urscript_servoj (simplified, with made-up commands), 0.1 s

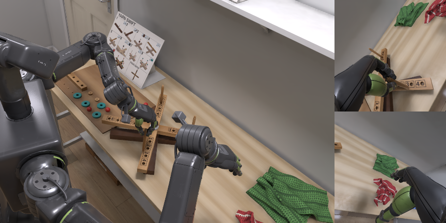R joints 86 66 -50 113 -104 97 -140, 459 -317 365, 0 0 -100, 100 0 0, 96, tips 15 -12 123, 21 106 124, 4 106 125, -13 107 122, -28 104 102. L joints 95 28 -92 126 58 -86 87, 407 22 212, -1 2 -100, -98 22 1, 3, tips 16 -39 124, 23 -57 126, 6 -56 125, -10 -43 55, -22 -42 51. Torso joints 434. Base. Camera 74 -659 1023, 39 63 -67, 89 -45 9
right: servoj([1.4968, 1.1502, -0.8680, 1.9657, -1.8139, 1.7004, -2.4414])
right: rq_move(0)
right: set_thumb([0.015, -0.012, 0.123])
right: set_index([0.021, 0.106, 0.124])
right: set_middle([0.004, 0.106, 0.125])
right: set_ring([-0.013, 0.107, 0.122])
right: set_little([-0.028, 0.104, 0.102])
left: servoj([1.6644, 0.4913, -1.6011, 2.2035, 1.0062, -1.5034, 1.5221])
left: rq_move(248)
left: set_thumb([0.016, -0.039, 0.124])
left: set_index([0.023, -0.057, 0.126])
left: set_middle([0.006, -0.056, 0.125])
left: set_ring([-0.010, -0.043, 0.055])
left: set_little([-0.022, -0.042, 0.051])
set_torso([0.434])
set_base([0.000, 0.000, 0.0000])

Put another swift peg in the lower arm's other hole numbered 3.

right: servoj([1.4979, 1.1488, -0.8679, 1.9663, -1.8137, 1.7015, -2.4397])
left: servoj([1.6520, 0.4588, -1.5977, 2.1741, 0.9965, -1.4829, 1.5047])
left: rq_move(255)
left: set_thumb([0.017, -0.049, 0.121])
left: set_index([0.022, -0.050, 0.123])
left: set_middle([0.006, -0.052, 0.123])
left: set_ring([-0.010, -0.042, 0.056])
left: set_little([-0.021, -0.042, 0.051])
set_base([0.000, 0.000, -0.0001])
